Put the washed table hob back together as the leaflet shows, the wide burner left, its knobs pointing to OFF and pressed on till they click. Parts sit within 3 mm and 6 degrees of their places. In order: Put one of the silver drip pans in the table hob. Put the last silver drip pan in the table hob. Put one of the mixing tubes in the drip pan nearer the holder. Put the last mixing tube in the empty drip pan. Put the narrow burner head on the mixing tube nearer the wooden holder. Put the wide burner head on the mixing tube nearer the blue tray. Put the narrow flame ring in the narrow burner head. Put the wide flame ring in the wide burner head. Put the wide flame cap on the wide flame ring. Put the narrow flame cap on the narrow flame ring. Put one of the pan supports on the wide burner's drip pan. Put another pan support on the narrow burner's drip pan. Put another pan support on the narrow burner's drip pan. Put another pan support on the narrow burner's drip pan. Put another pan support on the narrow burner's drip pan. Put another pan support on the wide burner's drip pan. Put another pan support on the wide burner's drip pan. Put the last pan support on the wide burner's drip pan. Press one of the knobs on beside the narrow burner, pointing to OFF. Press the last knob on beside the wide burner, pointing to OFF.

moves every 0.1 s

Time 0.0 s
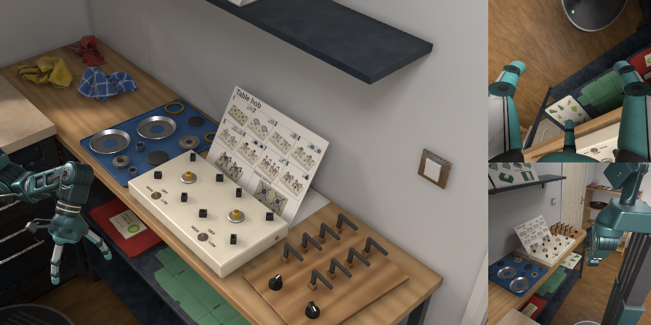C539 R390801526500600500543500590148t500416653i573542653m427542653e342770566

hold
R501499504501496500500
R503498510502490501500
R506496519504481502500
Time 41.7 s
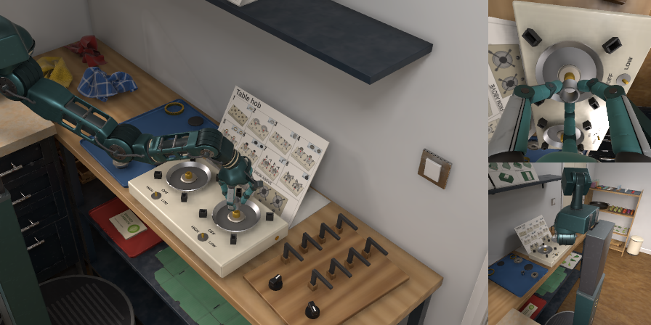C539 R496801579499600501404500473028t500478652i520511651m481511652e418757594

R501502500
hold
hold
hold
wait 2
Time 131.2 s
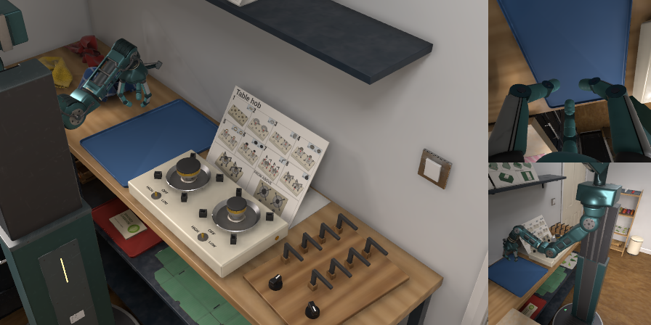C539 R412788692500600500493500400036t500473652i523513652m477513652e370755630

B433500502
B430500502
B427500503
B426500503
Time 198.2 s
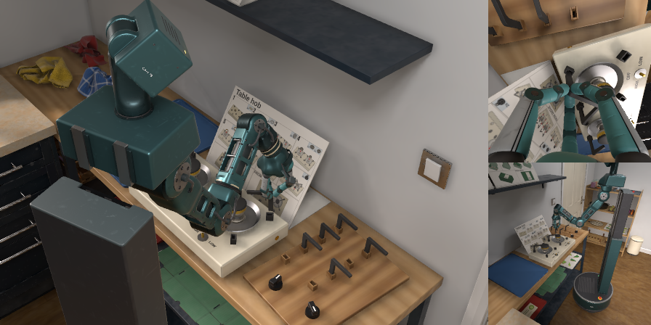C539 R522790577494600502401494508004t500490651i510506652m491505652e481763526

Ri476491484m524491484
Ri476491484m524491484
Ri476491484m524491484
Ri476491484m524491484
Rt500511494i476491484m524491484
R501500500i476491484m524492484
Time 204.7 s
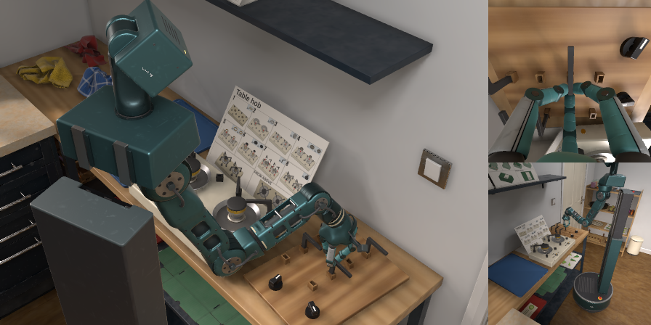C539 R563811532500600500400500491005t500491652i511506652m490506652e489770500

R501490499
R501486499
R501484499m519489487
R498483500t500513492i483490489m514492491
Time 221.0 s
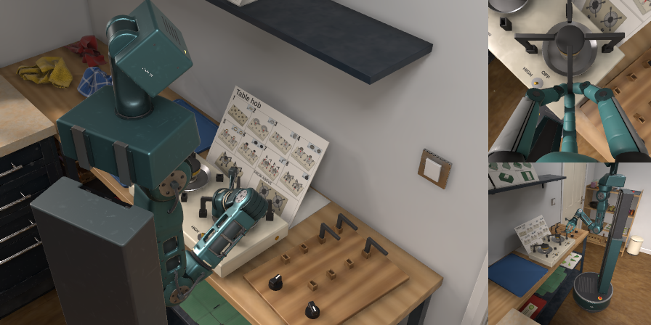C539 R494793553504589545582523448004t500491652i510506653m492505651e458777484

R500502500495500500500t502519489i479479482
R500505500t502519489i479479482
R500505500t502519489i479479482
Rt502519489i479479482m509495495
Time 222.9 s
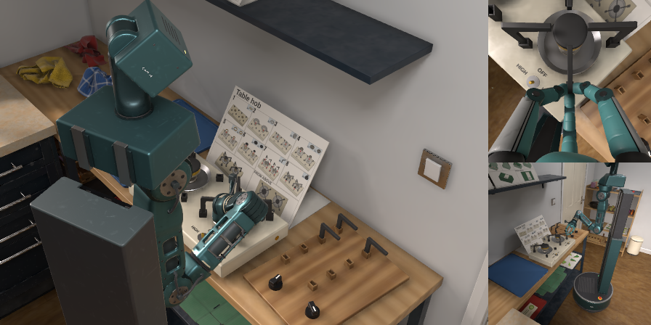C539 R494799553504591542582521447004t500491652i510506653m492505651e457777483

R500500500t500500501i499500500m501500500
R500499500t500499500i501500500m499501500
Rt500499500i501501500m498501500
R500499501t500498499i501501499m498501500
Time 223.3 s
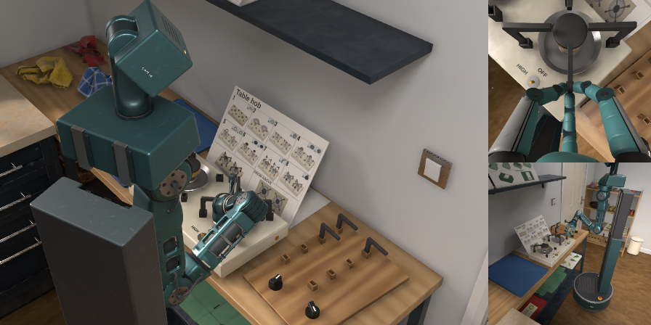C539 R494799553504591542582521447007t500488653i512507654m491505652e458777483

R500498500t500498499i502501499m497502500
R501493500t500491499i507504499m492505500
R502487499500501500500t500486500i511506500m487507501
R508484497499504500500i509505500
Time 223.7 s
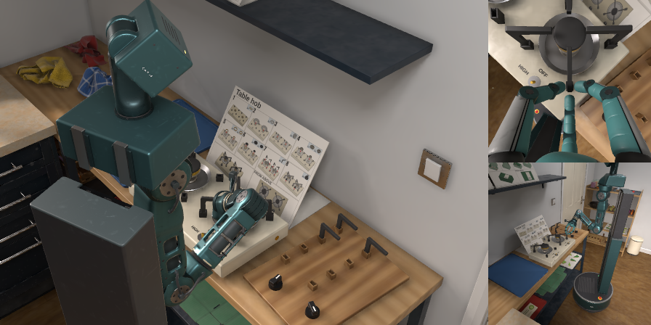C539 R494796553504591542582521447022t500480652i518510652m484509652e459777484

R519487493498507500500
R532492492497511501500
R543497492495514501500
R551499497493514501500
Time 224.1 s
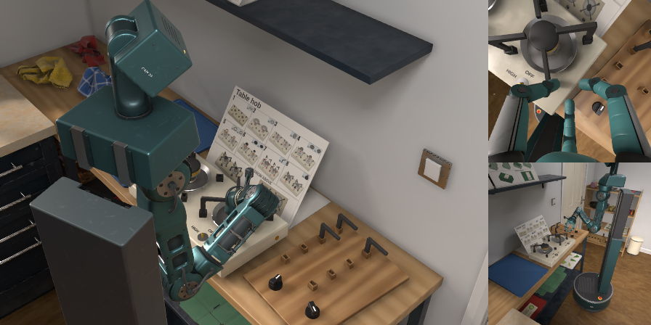C539 R506792550509592537573519435037t500473653i523513653m477513653e465776488

R556500505491512501500
R557499513490509501500
R555499518489507502500
R551500520489505503500
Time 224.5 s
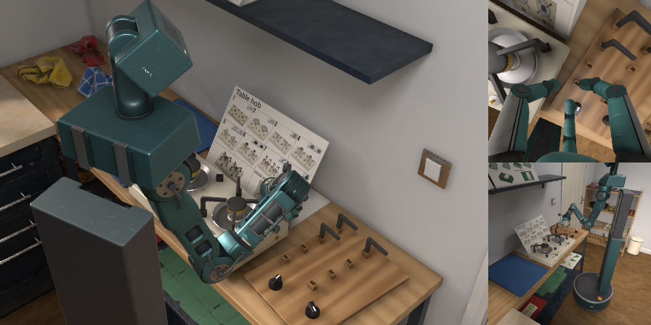C539 R529793553511597522563511423037t500473653i523513653m477513653e485772499

R547500520490504504500
R544502519491503504500
R541504518492502505500
R536507515493501504500
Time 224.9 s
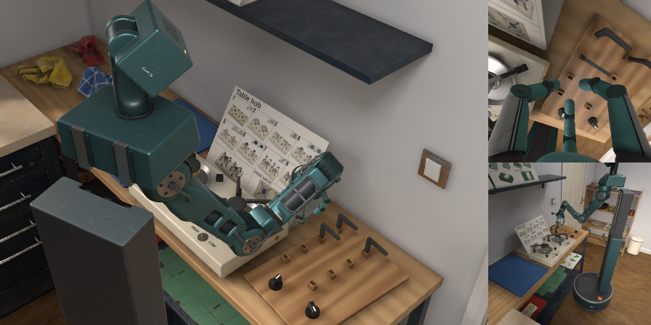C539 R548794561504600508559504419037t500473653i523513653m477513653e503760510

R530510513494501503500
R523514510496501502500
R516515508497501501500
R510516504
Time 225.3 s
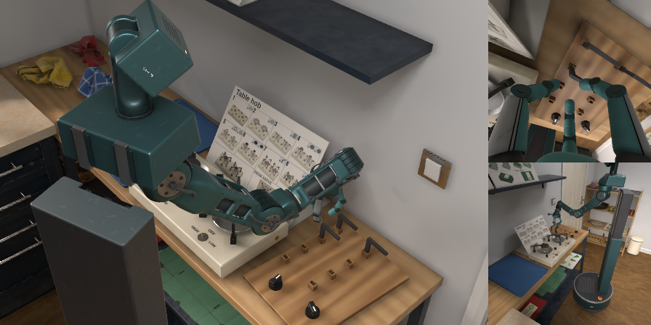C539 R558799565500600501558501418037t500473653i523513653m477513653e512750517

R505515502499500500500
R501511501
R500505501
hold
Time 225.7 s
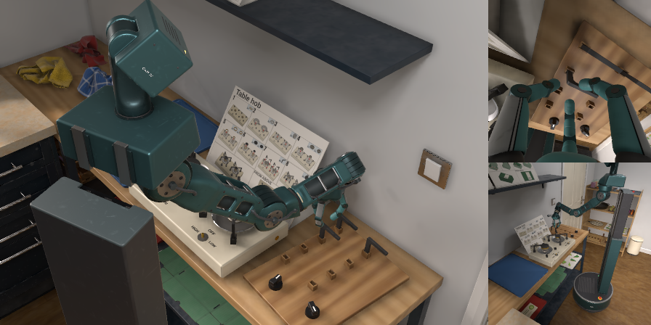C539 R559803566500600500558500418037t500473653i523513653m477513653e513749517

hold
hold
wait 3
R500504500t500506500i495497500m505497500
R500508500
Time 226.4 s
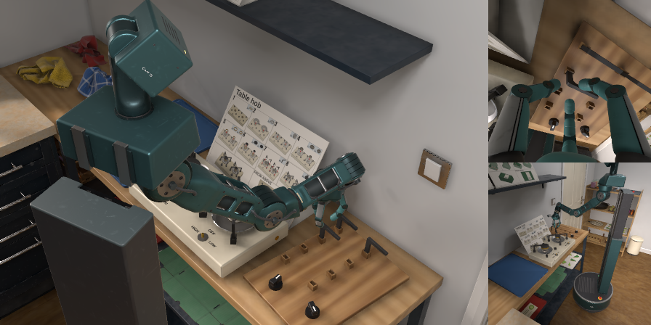C539 R560804566500600500558500418032t500476653i521512653m479512653e513749517

R500513499t500506500
R500516500t500506500i495497500m505497500
R500515500t500506500i495497500m505497500
R500510500t500506500i495497500m505497500
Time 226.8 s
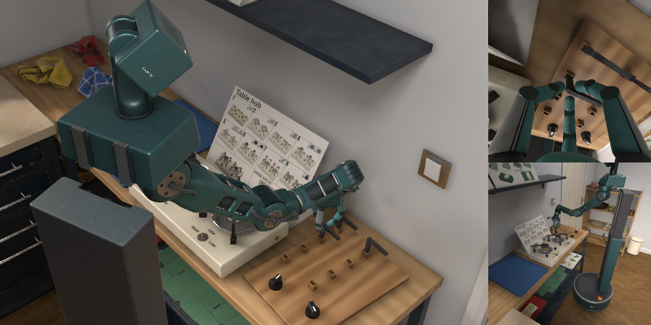C539 R560810566500600500558500418019t500483653i516509653m484509653e513749517

Rt500506500i495497500m505497500
Rt500506500i495497500m505497500
Rt500501500i495497500m505497500
Rt500500499i494497499m505497499
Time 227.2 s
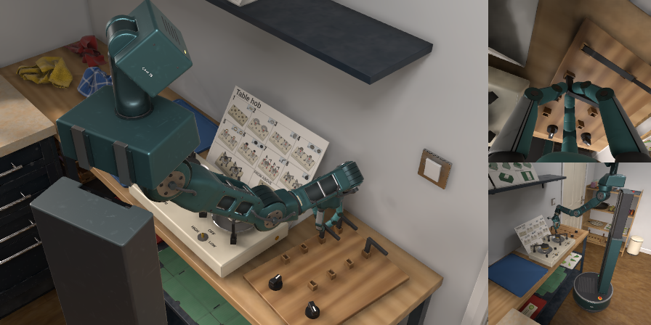C539 R559811566500600500558500418010t500487654i512507653m489506653e513749517

Rt500502499i498499499m502499499
Rt500510496i491494494m509495495
Rt500517492i483490488m516490489
Rt500520489i477487484m522487484
hold
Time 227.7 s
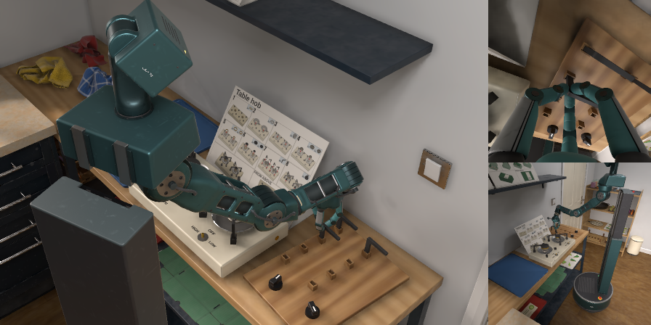C539 R559811566500600500558500418005t500490652i510506652m491505652e513749517

Rt500517490
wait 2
R501497499501500499500
R500495499
R500493499501500498500
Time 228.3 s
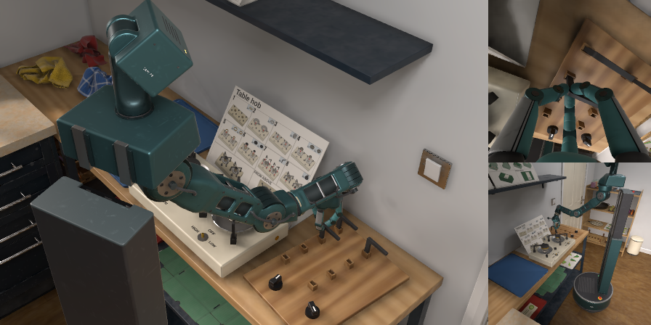C539 R559811566500600501558500418005t500490652i510506652m491505652e513750517

R501491499502500498500
R500492499502500498500
R500493499501500498500
R499494500501500498500t500510495i484491490m515491490
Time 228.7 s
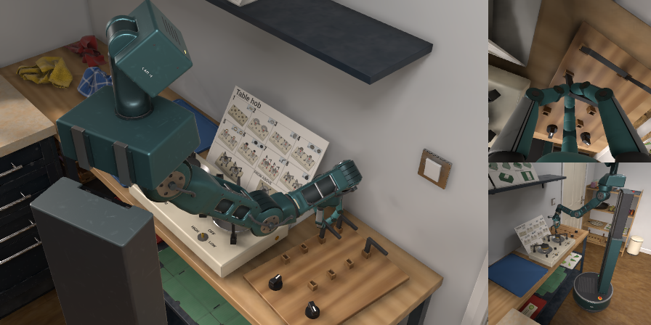C539 R560808566503600503558501418004t500491651i510506652m491505652e511752516

R500494501502500498500
R500493500502500498500i483491489m517491489
R499490499502500497500t500512494i481489488m519490488
R497484500504496494500t500514493i479488486m521488486
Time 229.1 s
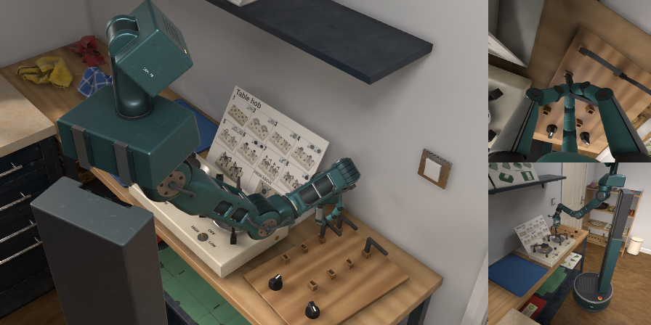C539 R560805566507600505558501418004t500491652i510506652m491505652e509754514

R495477501507490490500t500514492i478488485m522488485
R487471504509481484500i478488485
R480469506510473477500i478488485m522488485
R474474509510468473500
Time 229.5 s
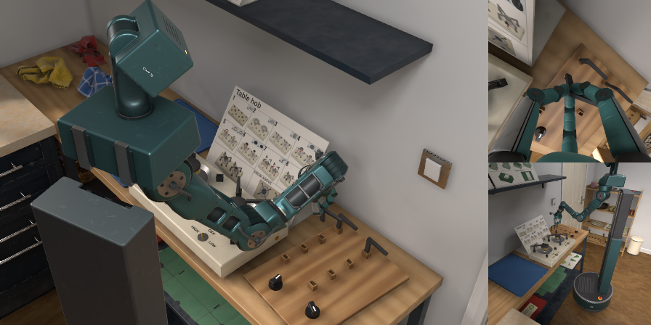C539 R555793568525594522576495435003t500492651i510506652m491505652e501761511

R471481511509467471500i477488484m522488484
R469488512507467470500i477488485m522488485
R468493513504467469500i477489485m522489485
R468497513501466468500i477489485m522489485
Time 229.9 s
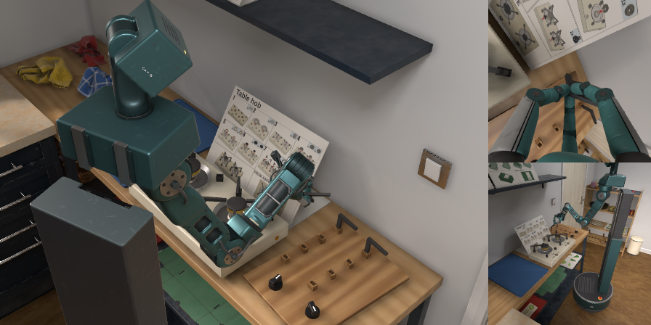C539 R543787573545575548589463473003t500492651i510506652m491505652e487769505

R468499514497466468500i477489484m523489484
R468500515493467469500i477489484m523489484
R468500516490468470500i477489484m523489484
R469500517487468471500i477489484m523489484
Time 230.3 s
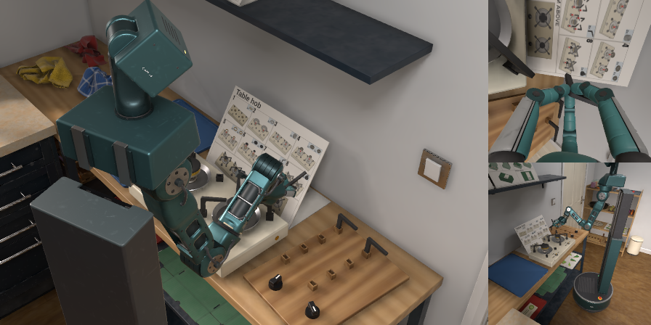C539 R530786579548558566566427517003t500492651i510506652m491505652e476773502

R470500518484467471500i477489484m523489484
R471499520483467471500t500513493i477489484m523489484
R471499521484468472500i477489484m523489484
R472499522483468473500i477490484m523489484
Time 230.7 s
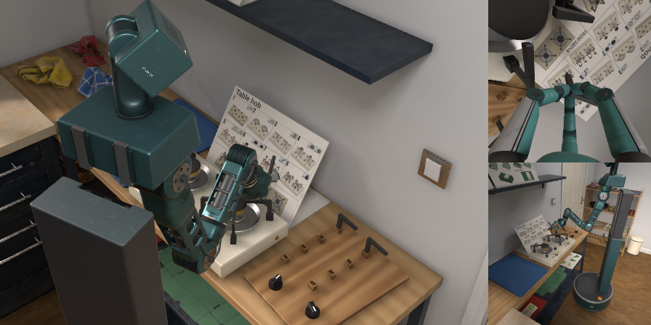C539 R519786586539556573522417552003t500492651i510506652m491505652e471773505

R473499522482468473500i477490484m523489484
R474499524480467475500i477490484m523489484
R475499525477467478500i477490484m523490484
R476498526475467482500i477490484m523490484
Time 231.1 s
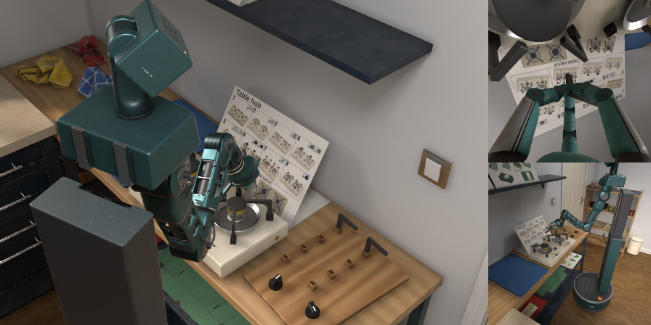C539 R506786597524566571458441569003t500492652i509505652m491505652e468771514

R477498526473466485500i476490484m523490484
R477498527472465489500i476490484m523490484
R477499528471465492500i476490485m524490484
R477499530471465494500i477491485m524490484
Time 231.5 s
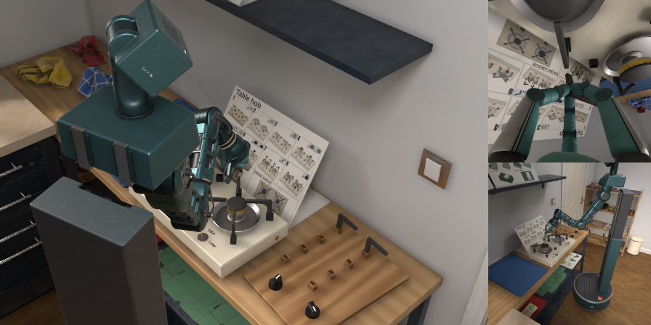C539 R496787608507587548419477554003t500492652i509505652m491505652e468762532

R477500530473466497500i476491485m524490484
R478501528476469499500i476491484m524490484
R480502525480474501500t500512493i476491484m524490484
R484504519485481502500i476491484m524490484
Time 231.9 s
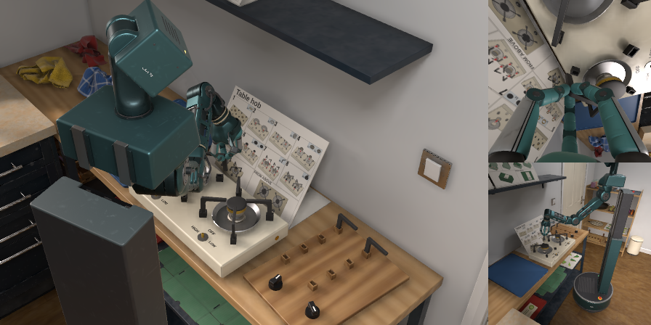C539 R488787618497598518403493522003t500492652i510506652m491505652e466746550

R489505513489488502500i476491484m524490484
R494507506493495501500i476491484m524490484
R498506502496499501500i476491484m524490484
R500504500498500501500i475491484m524490484
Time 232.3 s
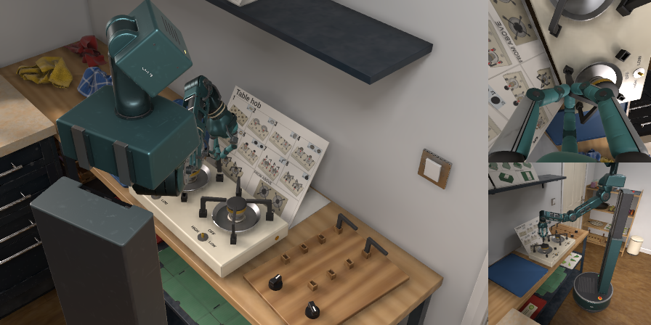C539 R483790622493600501401493508003t500492652i510505652m491505652e465737557

Ri475491484m524491484
Ri475491484m524491484
Ri475491484m525491484
Ri475491484m525491484
Ri475491483m525491483
R500501500t500512494i475491484m525491483
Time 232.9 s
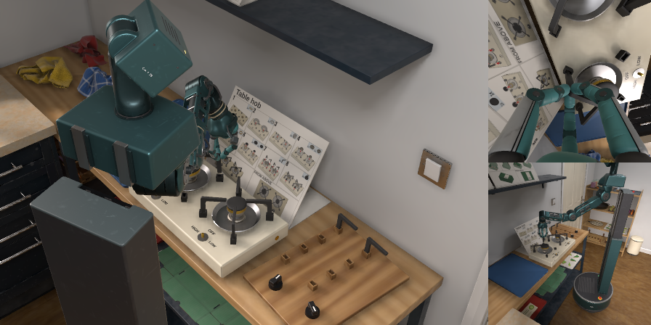C539 R484790622492600501401492508003t500492652i509505652m491505652e465736557

R501505500500499501500i475491484m525491483
R502511499499499503500i475491484m525491483
R502515499i475491483m525491483
R501516500i475491483m525491483
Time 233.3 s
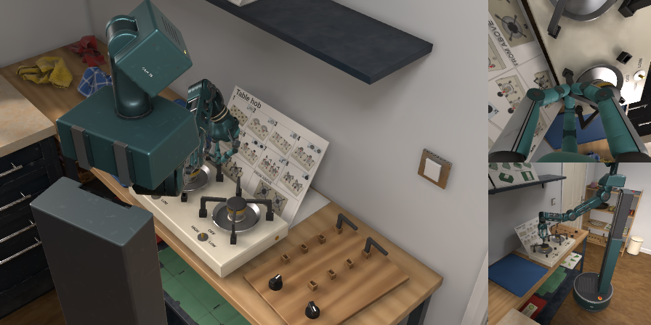C539 R484795622490599500401490507003t500492652i509505652m491505652e466735558

R500513500i475491483m525491483
R500509500t500511494i475492484m525491484
R500505500i475492484m525491483
Ri475492484m524491484
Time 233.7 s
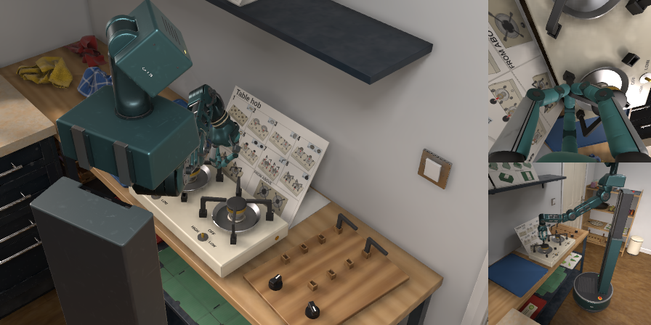C539 R484798622490599500401490508003t500492652i509505652m491505652e466735558

Ri475492484m525491484
Ri475492484m525491484
Rt500508496i481493489m519493489
Rt500503499i493498497m507498497
R500500500t500499500i501500500m499500500
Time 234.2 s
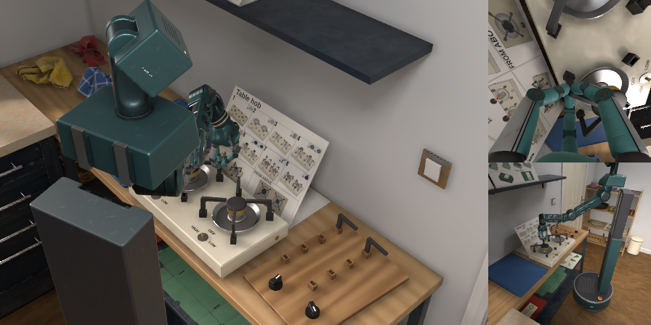C539 R484798622490599500401490508004t500491652i510506652m490506652e466735558

Rt500499500
R500500500t500498500i501501500m499501500
R500499500t500497499i501501499m499501499
R500497499t500493500i504503500m495503500
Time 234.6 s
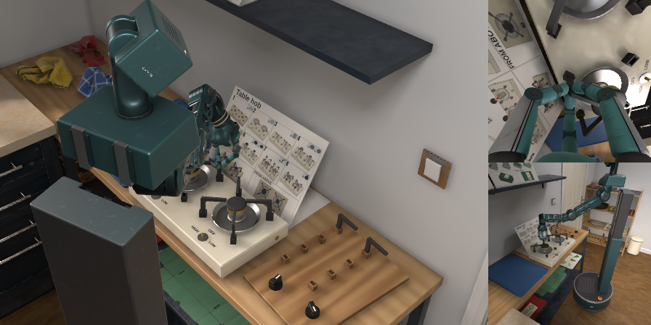C539 R484798622490599500401490508009t500489652i512507652m488507652e466735558

R501490498t500488500i511506499m489506499
R505483497500501500500t500486501i512507500m488507500
R514482491500502500500i508505500m492505500
R525485483500502500500
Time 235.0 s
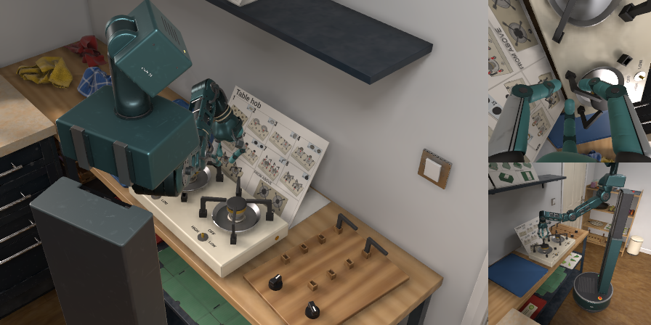C539 R488792619490599500401490509035t500474653i523513652m477513652e468737556

R537489474500501499500
R546492469501501499500
R551495466501500499500
R552496465501499499500
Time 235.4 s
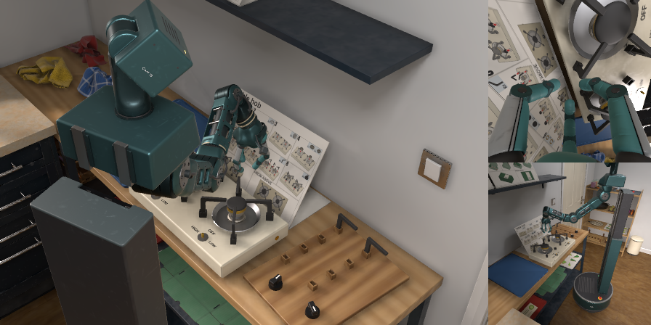C539 R507789607491600502401491510036t500474653i523513652m477513652e476747548

R553498464500498498500
R553499464500498498500
R552500464500497498500
R552500464501496497500
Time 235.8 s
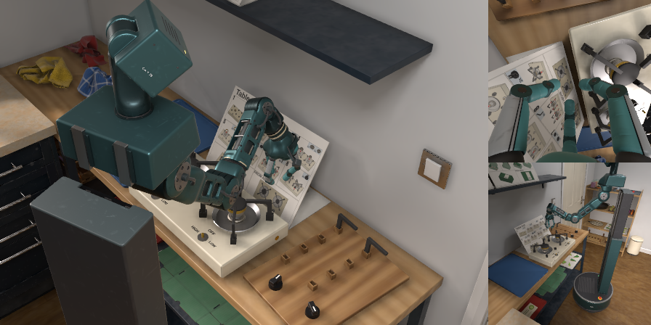C539 R529788592493600502400493506036t500474653i523513652m477513652e486753538

R553500464500495497500
R553500464500495498500
R553500465500495498500
R553501465500496497500
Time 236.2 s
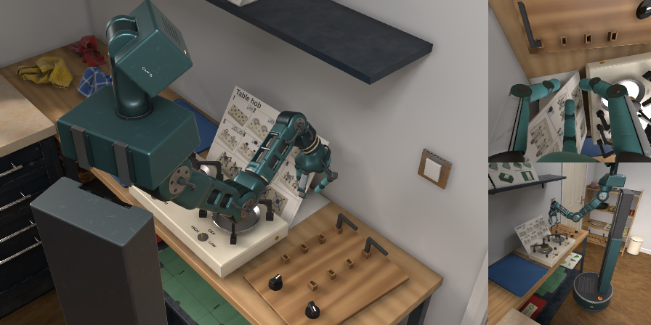C539 R551788577496600502400496499036t500474653i523513652m477513652e495754530

R553502465499496497500
R553503464499496498500
R552506464500497498500
R551509465500498498500
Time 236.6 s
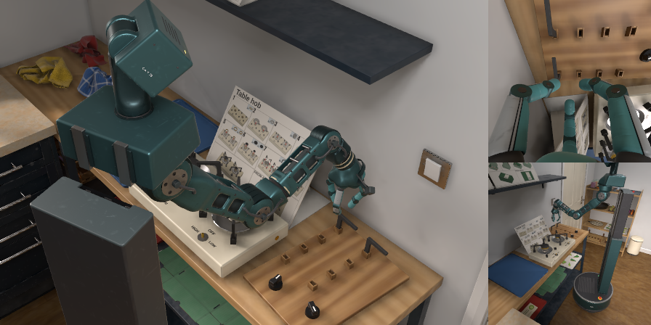C539 R573791563498600501400498494036t500474653i523513652m477513652e506752523

R547513469499498498500
R541517473
R530521480500499499500
R520522487500499499500
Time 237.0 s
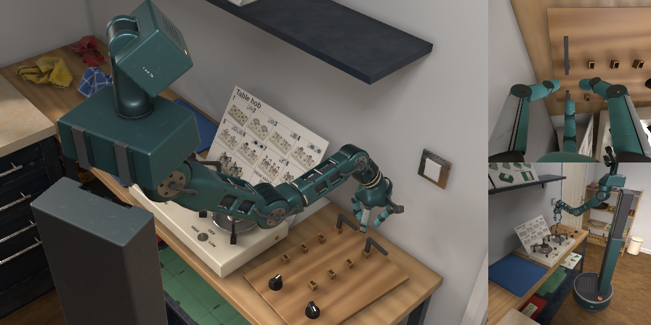C539 R588797553499600500400499492036t500473653i523513652m477513652e515747518

R510520493
R504516497
R500509500
hold
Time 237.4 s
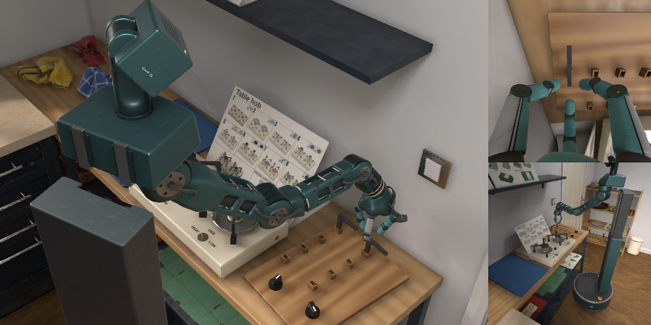C539 R591803551500600500400500491036t500473653i523513652m477513652e516747517

hold
hold
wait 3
R500504500t500506500i496498501m503498501
R500508500
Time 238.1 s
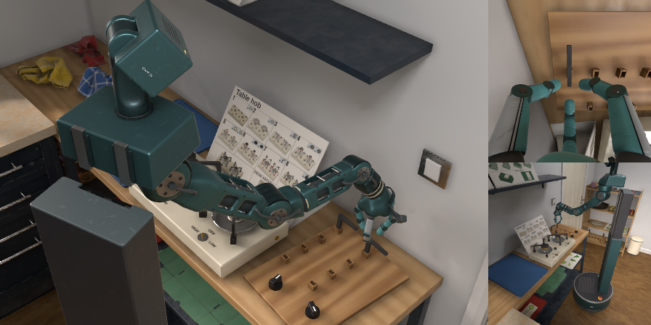C539 R591804551500600500400500491035t500474653i523513652m477513652e516747517

R500513500i496498500m504498500
R500515501t500506500i494497500m505497500
R500514501t500506500i494497500m505497500
R500510500i495497500m505497500
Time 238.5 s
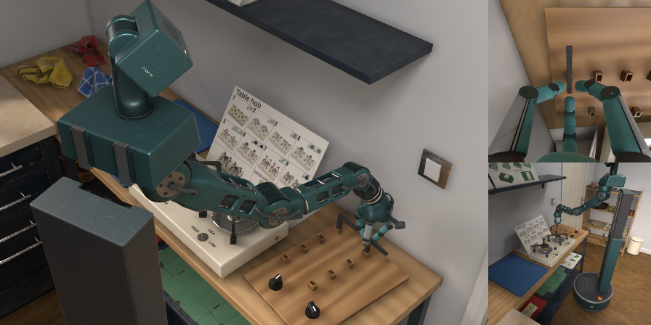C539 R591810551500600500400500491020t500483653i516509653m483510653e516746517

R500505500t500506500i494497500m505497500
Rt500506500i494497500m505497500
Rt500506500i495497500m505497500
Ri494497499m505497499
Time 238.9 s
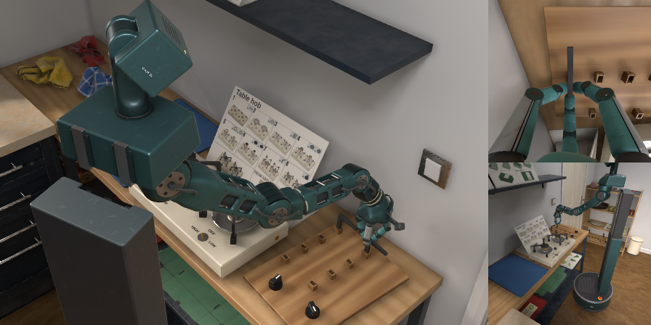C539 R591811551500600500400500491009t500489653i512507654m488507653e516746517

Rt500500499i499499498m505497499
Rt500506497i492495496m506497497
Rt500513493i484491490m513492491
Rt500518491i479488487m518490488
Rt500514493i483490490m514492491
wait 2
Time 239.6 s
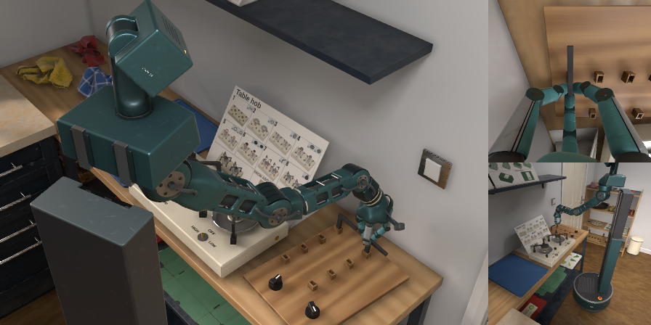C539 R591811551500600500400500491005t500490653i510506653m491505652e516746517

Ri483490489
hold
R501499499
R501498499
hold
Rt500515492i481488488m515491490
Rt500517491i479487486m517490489
Rt500518489i478486484m519489486
R500495499i478486484
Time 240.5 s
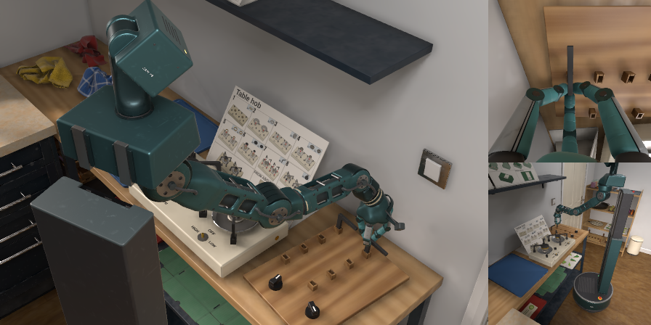C539 R591811551500600500400500491005t500490652i510506653m491505652e516746517

R500491499i478486484m519489487
R501487500i478486484
R500487500i478485484
R499487500i478485484
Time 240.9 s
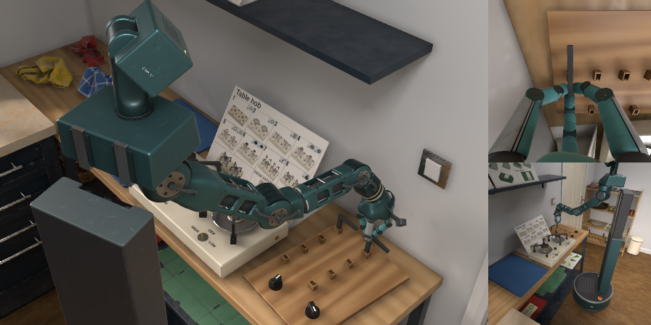C539 R591806551500600500400500491004t500490652i510506653m491505651e516747517

R498483501i478485484
R495472503i478485484
R491461505i478485484
R481455509499498500500i478485484
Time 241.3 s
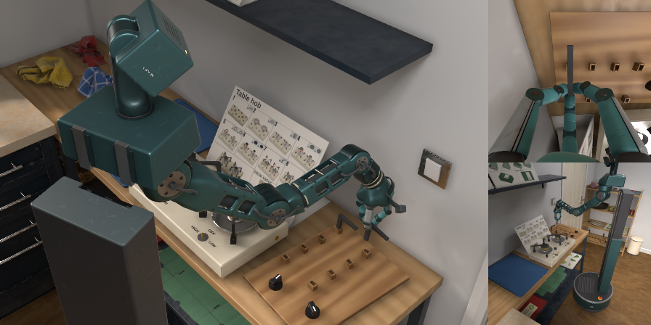C539 R589796552500600500400500491004t500490652i510506653m491505651e515747517

R470455514499497500500i478485484
R458462519499495500500i478485484
R451469523499494501500i478485484
R445479527499493501500t501518490i478485484
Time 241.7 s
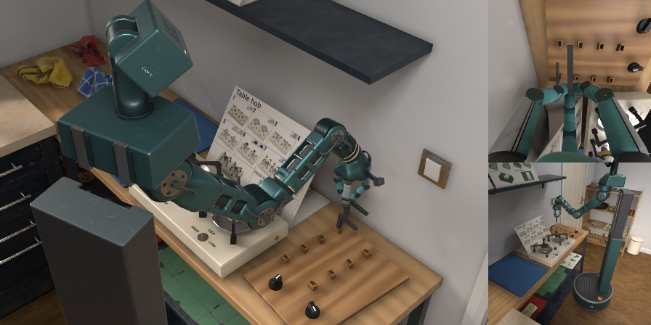C539 R574780559501600500401501485004t500490652i510506653m491505651e508751521

R442485529499492501500t501518490i478485484
R440491529499491501500t501518490i478484484m518490488
R439494529499490500500t501518490i478484484
R439498529499490500500t501518490i478484484
